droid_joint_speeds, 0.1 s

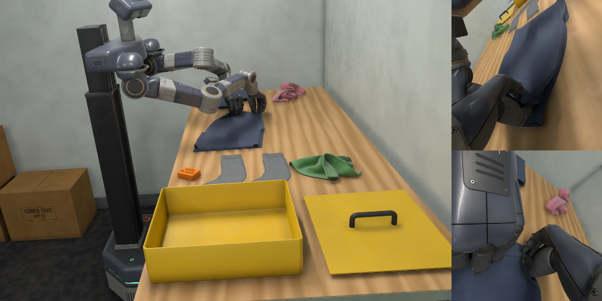R joints -13 73 -67 45 72 -57 -17, 557 196 17, 0 0 -100, 38 92 0, 2, tips 17 43 120, 21 59 124, 4 61 124, -12 59 122, -28 61 109. L joints -28 95 111 100 -66 -100 -142, 444 204 17, 2 -5 -100, -36 93 -6, 0, tips 15 -45 119, 20 -61 124, 4 -60 123, -13 -60 122, -28 -62 109. Torso joints 476. Base. Camera 483 -1811 639, -4 93 -38, 100 1 -8

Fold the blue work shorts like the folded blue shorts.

[0.00, 0.00, 0.00, -0.01, 0.00, 0.00, 0.00, 1.00, 0.010, 0.076, -0.038, 0.000, -0.044, -0.023, 0.000, -0.024, -0.011, -0.001, -0.014, 0.003, 0.000, 0.000, 0.000, -0.02, 0.00, 0.00, 0.00, 0.01, 0.01, 0.01, 1.00, 0.009, -0.065, -0.037, -0.002, 0.043, -0.020, -0.004, 0.026, -0.009, -0.001, 0.013, 0.002, 0.000, 0.000, 0.000, 0.000, 0.000, 0.000, 0.00]
